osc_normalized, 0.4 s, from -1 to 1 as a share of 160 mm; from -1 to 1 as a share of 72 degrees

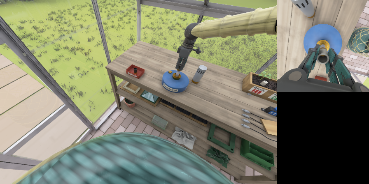R 821 25 183, 0 0 -100, -99 13 0, 28. Camera 119 31 680, 56 26 -78, 42 -91 0

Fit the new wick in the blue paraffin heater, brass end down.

[0.002, -0.006, -0.063, 0.000, 0.000, 0.000, 0.55]
